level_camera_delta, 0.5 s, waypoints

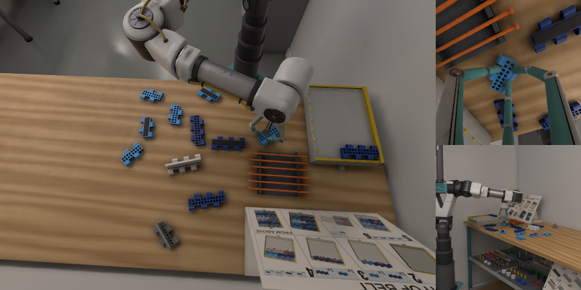R 166 659 282, 1 100 -1, -52 1 85, 24, tips 0 -25 199, 13 7 199, -14 7 199. Base. Camera 682, 0 94 34, 100 0 0

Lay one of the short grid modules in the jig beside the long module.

R562432481500522501485t500511497i485492494m515492494 B500500500
